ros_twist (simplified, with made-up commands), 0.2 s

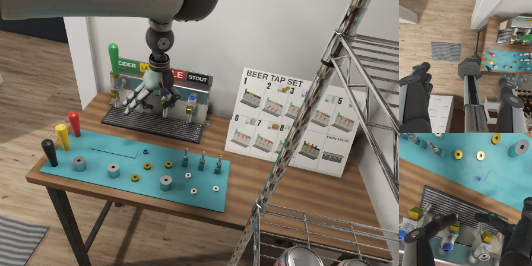R 566 -360 145, -1 0 -100, -48 88 0, 29, tips 0 -24 129, 23 102 129, 0 22 130, -23 103 129. L 537 144 543, 0 0 -100, 0 -100 0, 126, tips 0 76 145, 23 -74 147, 0 -74 147, -23 -74 147. Base. Camera -111 -552 671, 75 5 -66, 17 -98 12

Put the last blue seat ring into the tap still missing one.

right_twist: {linear: {x: -0.046, y: 0.015, z: -0.082}, angular: {x: -0.02, y: 0.02, z: -0.67}}
right_gripper: {position: 0.029}
right_thumb: {thumb_x: 0.000, thumb_y: 0.000, thumb_z: 0.000}
right_index: {index_x: 0.000, index_y: 0.000, index_z: 0.000}
right_middle: {middle_x: 0.000, middle_y: 0.000, middle_z: 0.000}
right_ring: {ring_x: 0.000, ring_y: 0.000, ring_z: 0.000}
left_twist: {linear: {x: 0.000, y: 0.000, z: 0.000}, angular: {x: 0.00, y: 0.00, z: 0.00}}
left_gripper: {position: 0.126}
left_thumb: {thumb_x: 0.000, thumb_y: 0.000, thumb_z: 0.000}
left_index: {index_x: 0.000, index_y: 0.000, index_z: 0.000}
left_middle: {middle_x: 0.000, middle_y: 0.000, middle_z: 0.000}
left_ring: {ring_x: 0.000, ring_y: 0.000, ring_z: 0.000}
cmd_vel: {linear: {x: 0.000, y: 0.000}, angular: {z: 0.00}}
